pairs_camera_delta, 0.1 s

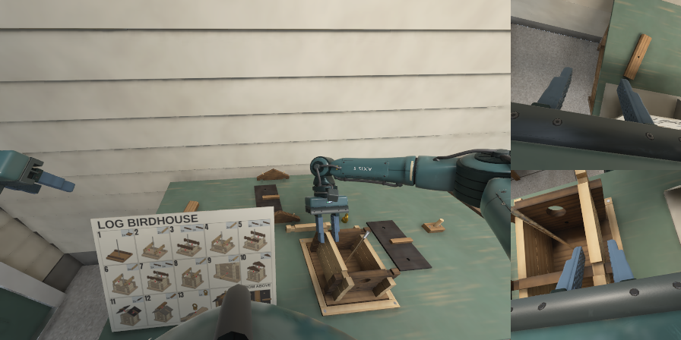R 214 198 501, 5 100 -5, -100 4 -7, 32. L -457 38 378, -3 41 91, 100 -4 6, 63. Base. Head -5 38. Camera 591, 0 -79 -62

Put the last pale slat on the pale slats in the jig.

R: position x=+0 y=-4 z=-3 | L: position x=+0 y=+0 z=+0 | base forward=+0 left=+0 turn_left=+0.0
